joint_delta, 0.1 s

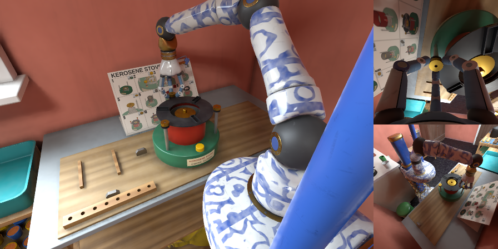R joints 24 48 51 76 -37 73 -136, 603 52 987, 0 0 -100, -97 26 0, 29, tips 0 -22 147, 20 12 146, -20 11 147. Torso joints 540. Base. Camera -107 336 1366, 73 -36 -58, -46 -89 -3

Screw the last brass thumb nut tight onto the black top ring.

R509509520501483506435480t500503500i496498500m504497500 B500500500
